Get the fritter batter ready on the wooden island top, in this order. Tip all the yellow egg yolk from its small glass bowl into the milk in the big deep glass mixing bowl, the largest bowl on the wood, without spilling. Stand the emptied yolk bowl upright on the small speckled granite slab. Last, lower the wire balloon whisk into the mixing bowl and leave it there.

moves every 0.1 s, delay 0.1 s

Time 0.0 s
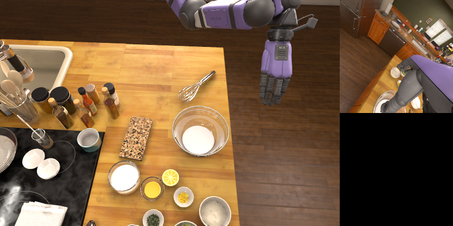C556 R573633364500600500494500400093t515490622i521603619m504605623r487605619l472601598e519617428

hold
R500502500
R500507500e500507500
R500513500e500514500
R500520500e500520500
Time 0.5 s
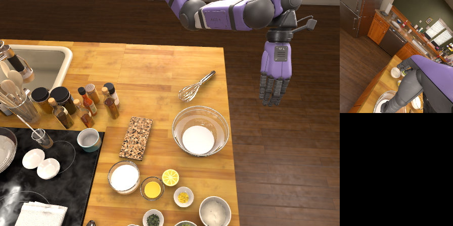C556 R573635364500600500494500400093t515490622i521603619m504605623r487605619l472601598e519617428

R500524500e500522500
R500528500e499523500
R500527500e499522500
R500522500e500521500
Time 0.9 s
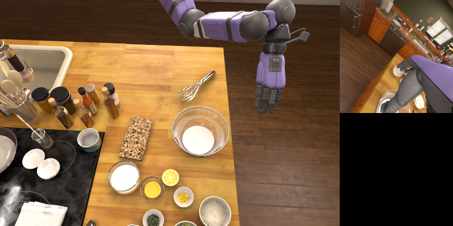C556 R573646364500600500494500400093t515490622i521603619m504605623r487605619l472601598e519626428

R500520500e500521500
R500521500e500521500
R500521500e500521500
R500520500e500521500
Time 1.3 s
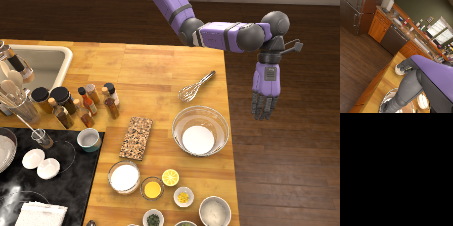C556 R573655364500600500494500400093t515490622i521603619m504605623r487605619l472601598e519635428

R500520500e500521500
R500520500e500521500
R500521500e500521500
R500521500e500521500
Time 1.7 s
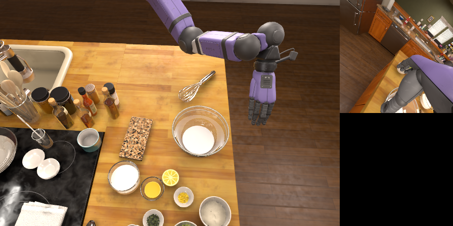C556 R573663364500600500494500400093t515490622i521603619m504605623r487605619l472601598e519644428

R500521500e500521500
R500519500e500521500
R500516500e500521500
R500511500e501516500
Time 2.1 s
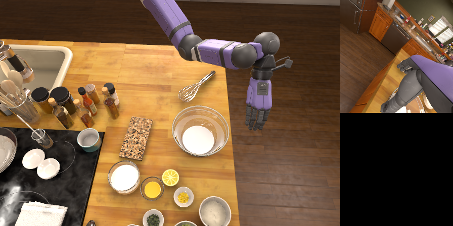C556 R573671364500600500494500400093t515490622i521603619m504605623r487605619l472601598e519652428

Re500508500
hold
hold
hold
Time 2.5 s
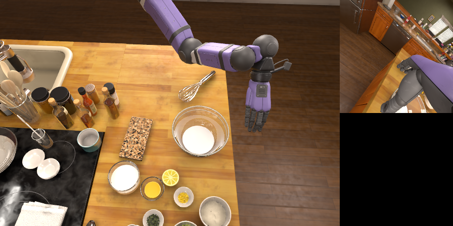C556 R573673364500600500494500400093t515490622i521603619m504605623r487605619l472601598e519657428

hold
R493504491502499500500
R486507481504499499500
R476510472506499497500
R471511470506498496500
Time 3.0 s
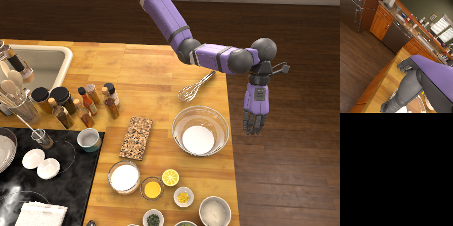C556 R570675361500600503495503400093t515490622i521603619m504605623r487605619l472601598e517656426

R463513468504497494500
R460513467503497493500
R456515468502498492500
R455514469501498492500
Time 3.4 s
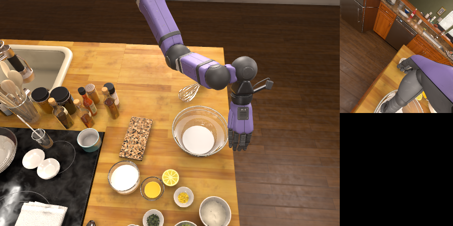C556 R556680348507599510499510401093t515490622i521603619m504605623r487605619l472601598e505658419

R453514471500498492500
R453514473499498492500
R452514475498498492500
R452514476498498493500
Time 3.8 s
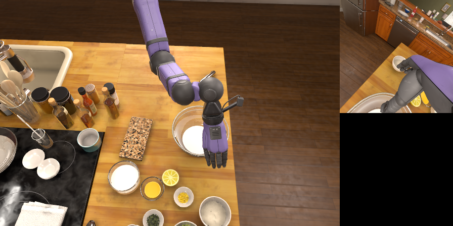C556 R538685336518598512503511401093t515490622i521603619m504605623r487605619l472602598e489662416

R451513478497498493500
R451513479497499492500
R449514480497499492500
R449514481496500493500
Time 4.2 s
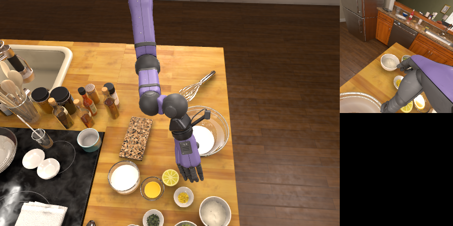C556 R518691326528596509507507400093t515490622i521603619m504605623r487605619l472602598e475666416

R449514482496500494500
R449515484496501494500
R449514484496501493500
R449515486496501493500
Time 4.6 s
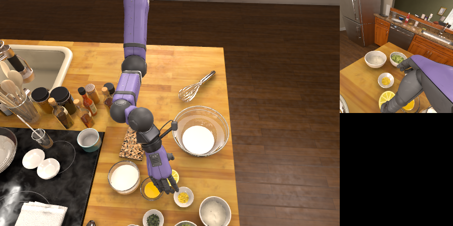C556 R497696319537593504508501400093t515490622i521603619m504605623r487605619l472602598e462668417

R450515487496502494500
R453515488497502494500
R460517492499502495500
R468515493501502495500
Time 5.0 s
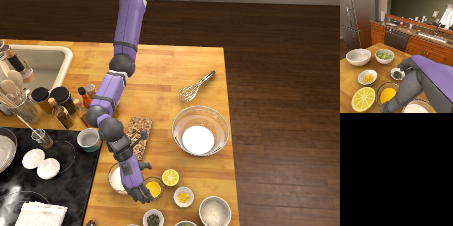C556 R477703313546589499506496400093t515490622i521603619m504605623r487605619l472602598e450666418

R481512496503502496500
R491507497504501497500
R499504499503500499500
hold
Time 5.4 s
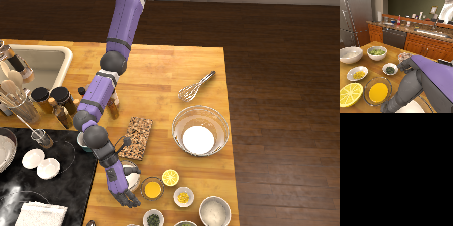C556 R468708312551586501503499400093t515490622i521603619m504605623r487605619l472602598e444660415

hold
R500500500
R501501500
R507505502
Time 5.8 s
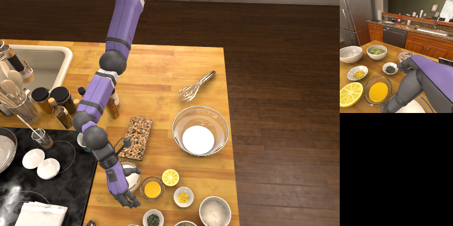C556 R468708311551586502503500400093t515490622i521603619m504605623r487605619l472602598e444659414

R514511504
R520518505
R521521504
R518521503
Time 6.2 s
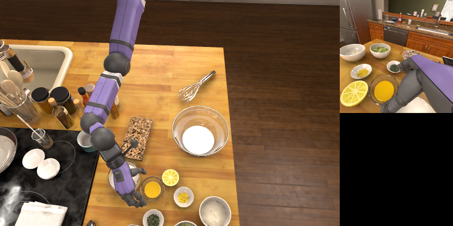C556 R474713313551586502504500400093t515490622i521603619m504605623r487605619l472602598e447663416

R514519502
R509516501
R507515501
R506514501
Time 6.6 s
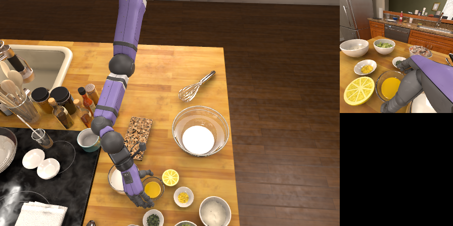C556 R479721314551586502504500400093t515490622i521603619m504605623r487605619l472602598e451666418

R505512501
R502508501
hold
hold
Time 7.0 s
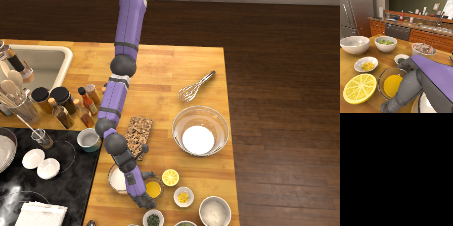C556 R481724314551586502504500400093t515490622i521603619m504605623r487605619l472601598e453667418

hold
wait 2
Rt500505500i500496501m500495500r500495500l500497502
hold
Rm500495500l500497502
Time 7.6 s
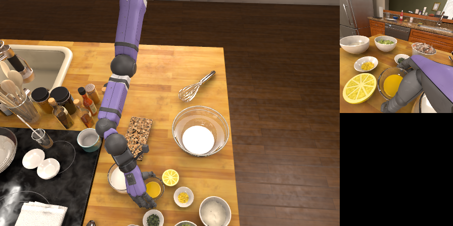C556 R481725314551586502503500400093t515493622i521601620m504603623r488603620l472600599e453667418

Rt500504500m500495500r500496500l500497502
Rt500505500m500495500r500495500l500496502
Ri500504499m500495500
Rt500499500m500495500r500496500l501496502
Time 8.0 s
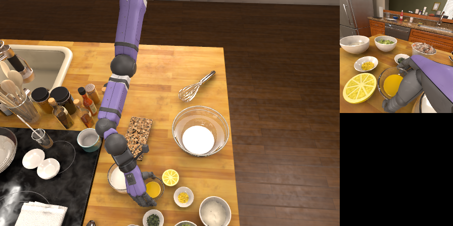C556 R481725314551586502503500400085t515498622i521600620m504596623r488597620l471596602e453667418

Rt500499500m500495500r500496500l501496502
Rm500495500r500496500l501496502
Rm500495500r500496500l500496502
Rm500495500r500496500l500496501
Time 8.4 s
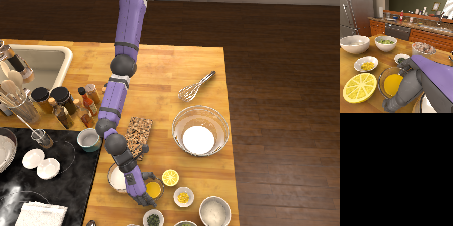C556 R481725314551586502503500400084t515497622i521604619m504590623r488592620l472591604e453667418

Rm500495500r500496500l500496501
Rt500501500i500499500m499500500r500501500l500503499
Rt500508501i500496501m500499500
Rt500515501i500493502m500498500
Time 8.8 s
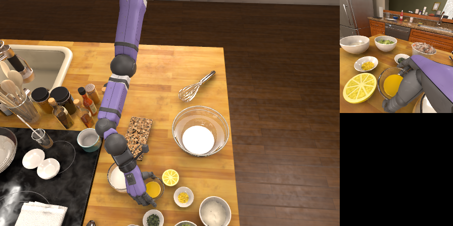C556 R481725314551586502504500400082t515498622i521603619m504587623r488590620l472589604e453667418

Rt501518500i500493502m500496499
Rt500515500i500494502m500494499
Rt500515500i499492502m500491499r500498500l500498501
Rt500514500i499490503
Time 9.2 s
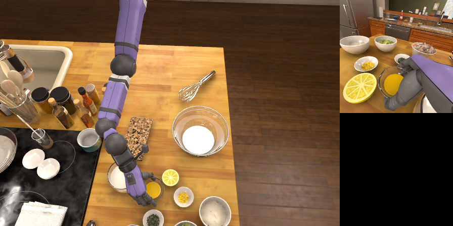C556 R481725314551586502503500400077t515503622i521602620m504588623r488591620l472592603e453667418

hold
Ri500491502
R501499500
R501495500i500493502m501494500e500494499
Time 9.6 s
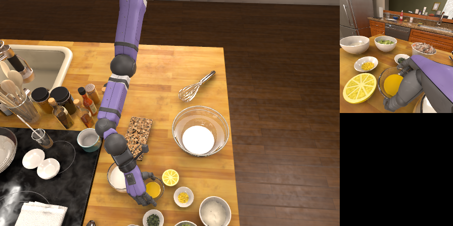C556 R481725314551586502503500400076t515502622i521600620m503587623r488589620l472590604e452667418

R500488500e500486499
R499480499e500479499
R499475499e499477500
R500471500e500477500
